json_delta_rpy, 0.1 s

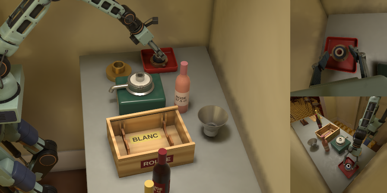R 681 250 74, 52 20 -83, 36 -93 0, 80. Base. Camera 407 -1457 1373, 9 73 -67, 99 -12 1

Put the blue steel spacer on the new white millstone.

{"arm": {"position": {"x": 2.1, "y": 0.7, "z": -7.7}}}
